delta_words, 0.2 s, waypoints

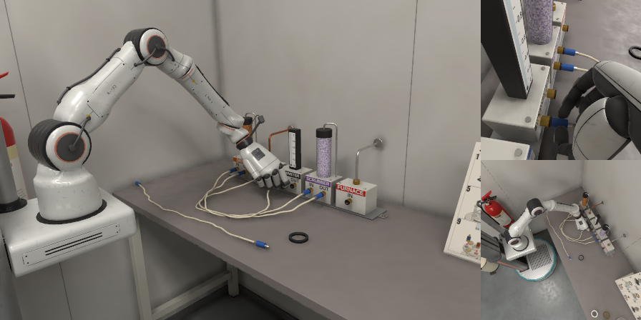R 110 513 1363, 29 89 36, 53 17 -83, 4, tips 21 49 154, 27 84 155, 9 64 89, -14 61 80, -31 60 72. Base. Camera 549, -2 29 96, 100 5 0

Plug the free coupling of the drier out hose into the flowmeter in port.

R left 6 up 20 near 3 ccw 1 tipleft 1 open 4t502496500i498505501m500499507r500498505l500497503 B500500500
